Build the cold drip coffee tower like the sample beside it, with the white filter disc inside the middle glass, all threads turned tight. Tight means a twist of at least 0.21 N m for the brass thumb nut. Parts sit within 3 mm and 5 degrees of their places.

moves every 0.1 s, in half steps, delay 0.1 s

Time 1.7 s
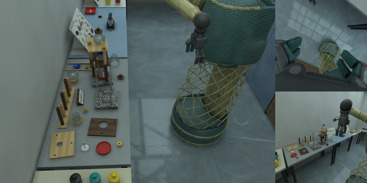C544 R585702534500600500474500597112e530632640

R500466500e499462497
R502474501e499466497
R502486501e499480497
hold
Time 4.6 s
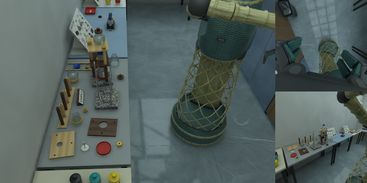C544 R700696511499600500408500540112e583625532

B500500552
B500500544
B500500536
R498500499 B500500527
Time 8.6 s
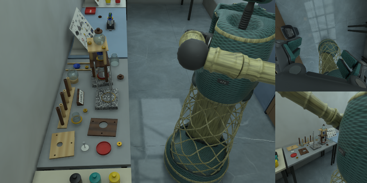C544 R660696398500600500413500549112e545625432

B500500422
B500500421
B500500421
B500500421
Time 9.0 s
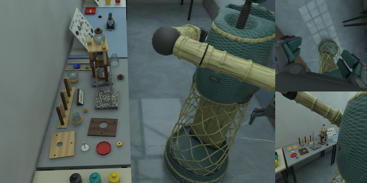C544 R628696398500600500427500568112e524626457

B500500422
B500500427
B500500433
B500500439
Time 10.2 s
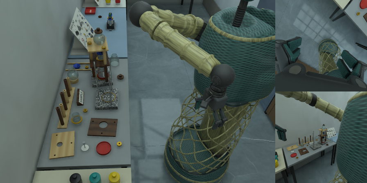C544 R578696413500600500458500591112e505626507

hold
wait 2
R501502498
R501506496498500499500
R500510494496502499500e499498502
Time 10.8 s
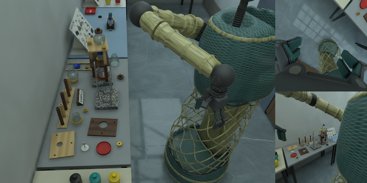C544 R578696412500600500458500591112e505626506

R497514490494502498500e498496506
R498520487492502497500e499498504
R499526483491504497500e499498504
R498528480489504496500e499498504
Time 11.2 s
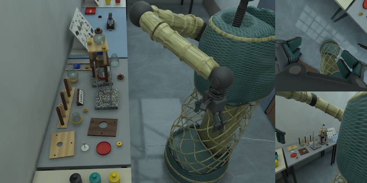C544 R578700410501600495460505591112e505625507

R494532479487502495500e498498506
R495534477485502495500e498496506
R495538477485504495500e498496506
R494540475483504494500e497496508
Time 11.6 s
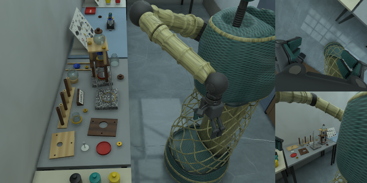C544 R577707405504599485462515591112e505625507

R492542474482504492500e497496509
R489542475480502491500e495496509
R489542477478502490500e495496509
R489544477478502490500e497494509
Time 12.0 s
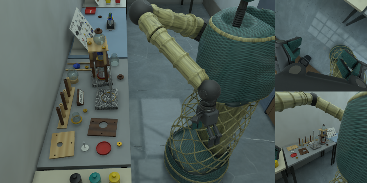C544 R575717399510596472465530589112e504624509

R484544480477502492500e499492510
R479542482477500494500e501488511
R471540486474500495500e504480512
R460538493473500497500e511470512
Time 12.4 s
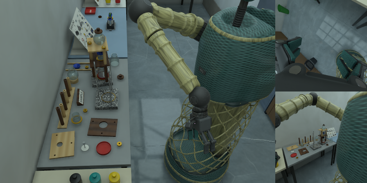C544 R571727395515589456468546583112e505621511

R451532500476498502500e517462512
R449526508481496506500e521458512
R451520515485494507500e525456508
R451516521489492509500e528454510
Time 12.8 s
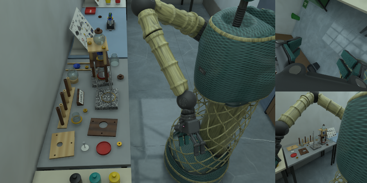C544 R561733395514581442466559573112e509613513

R450514527492490510500e530454510
R452514536497490509500e533454509
R455512544502490507500e533452509
R455512550504490506500e535454508
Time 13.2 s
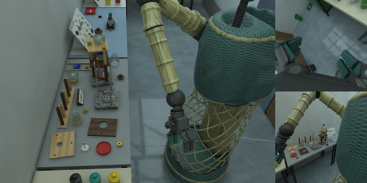C544 R550736402514578439456560567112e514604516

R455514558508488507500e540452507
R456516567513488506500e542454508
R455514571515490505500e540456507
R453512577518490504500
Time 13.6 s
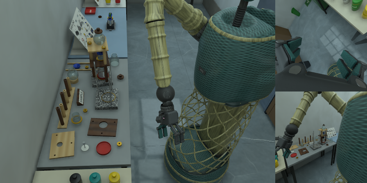C544 R541739415516582446449554567112e521595519

R451512582521492505500e542460506
R450510584523494506500e543462504
R451506587525496507500e540464505
R451504587525496508500e539466505
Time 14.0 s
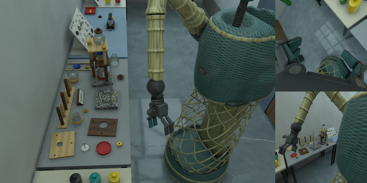C544 R529742436515591462443540572112e527587522

R451502587525498508500e539470505
R453498583525500508500e537472504
R454494579525500508500e533474503
R458492574523502508500e531478502
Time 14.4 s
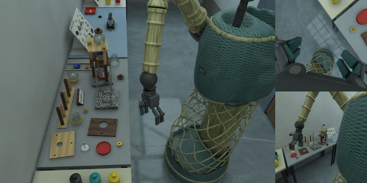C544 R519742453510597476440525576112e534582524

R462492569521502507500e529480501
R465492564520502509500e527484501
R468490557518502508500e523484500
R473490548514504507500e519488500
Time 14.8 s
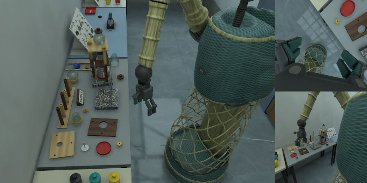C544 R511740468504599490441510580112e538578526

R476490540513504506500e517490499
R481492531509502503500
R488494523508500503500
R493496514
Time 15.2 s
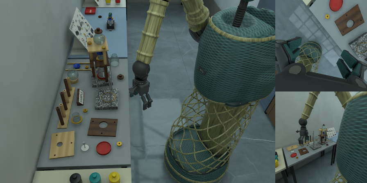C544 R506738476501600498442502582112e541576526

hold
R500498500502502501500
hold
hold
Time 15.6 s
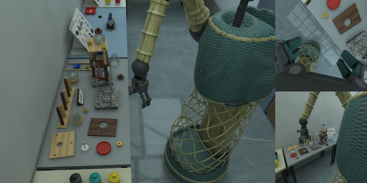C544 R505737478500600500443500582112e542576526

R497504497500500500460
R475522487500500500460
R450544472500502500460
R433560462500506500460
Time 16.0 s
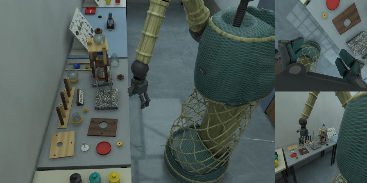C544 R502740476500600500443500582081e537581522

R427568460500508500460
R426570462499510502468
R426572464499512502500
R428576465499512502500
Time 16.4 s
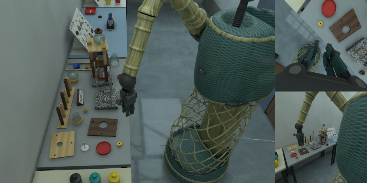C544 R486755468501600501448500586025e524596512

R427578467497512501500
R428580469497514501500e443584474
R427578473499514502500e447588476
R427578471499514502500
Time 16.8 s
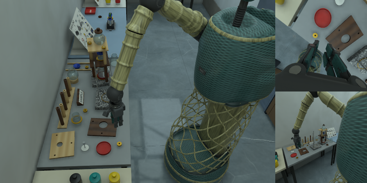C544 R470772461501600500457500590025e512615506

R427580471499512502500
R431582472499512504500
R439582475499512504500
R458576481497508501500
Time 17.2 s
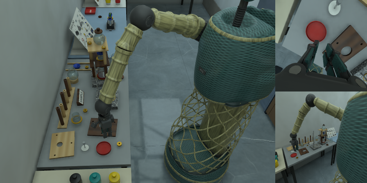C544 R455790455500600501465499594025e503636501

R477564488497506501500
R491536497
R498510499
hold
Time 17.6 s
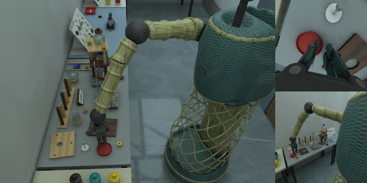C544 R450801453500600500469500595025e501645500

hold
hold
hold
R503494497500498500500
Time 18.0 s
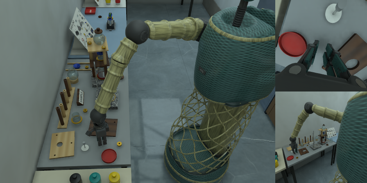C544 R450801453500600500469500595025e501645500

R510474482500490500500
R518458466500480500500
R528466450502474501500
R534492444502474501500
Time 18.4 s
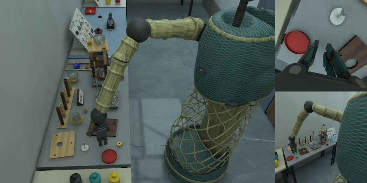C544 R454795446500600500457500590025e504641498

R526520456500478500500
R515536475500482500500
R505528491498490499500
hold
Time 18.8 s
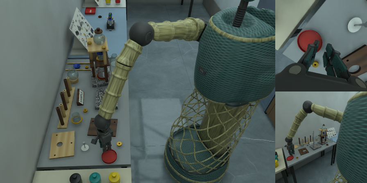C544 R458800440500600501446499584025e505646494

hold
hold
R500516500
R500530500
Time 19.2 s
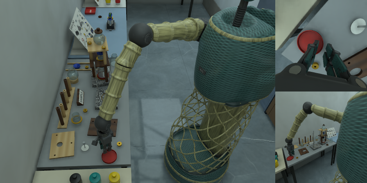C544 R458800440500600500446500584025e504647494

R500528500
R499514497
hold
hold
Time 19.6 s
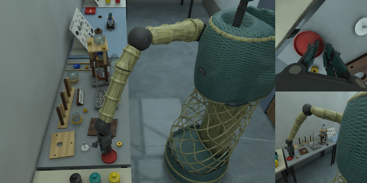C544 R457805439500600500446500584025e504650493

R501500503502500501475
hold
R500500500500500500500
hold
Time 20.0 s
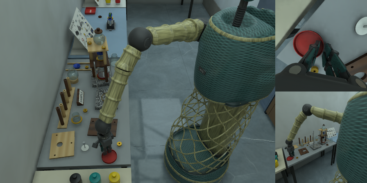C544 R458805440500600500446500584008e504650493

hold
hold
R502486501
R502468501
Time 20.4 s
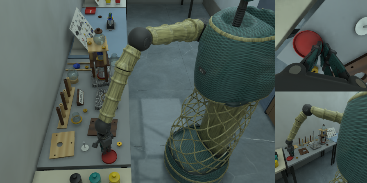C544 R458805440500600500446500584008e504650493

R502440505
R506420515500502500500
R516412533500508500500
R524418553501516498500
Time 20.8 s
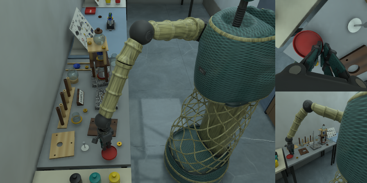C544 R459792442499600500447500585008e508635497

R531430570501526498500
R535444582501534498500
R537456591501538498500
R537464595501540498500
